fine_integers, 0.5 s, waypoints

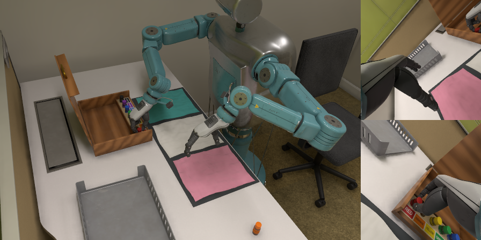R 572 36 57, 0 0 -100, 100 10 0, 6, tips 15 32 124, 16 62 125, 7 45 63. L 447 350 201, 0 0 -100, -100 0 0, 96, tips 15 12 123, 21 -106 124, 4 -106 125. Base. Camera 865 978 955, -35 -68 -65, -91 42 5
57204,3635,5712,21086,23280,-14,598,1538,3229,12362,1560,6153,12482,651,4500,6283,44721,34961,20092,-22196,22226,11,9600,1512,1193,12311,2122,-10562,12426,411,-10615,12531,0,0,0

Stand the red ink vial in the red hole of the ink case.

57208,3602,5596,21088,23281,-20,1076,1564,2956,12388,1546,6493,12515,649,4505,6278,44752,34971,20099,-22215,22219,-3,9600,1511,1193,12311,2123,-10562,12426,411,-10615,12531,-40,24,-2
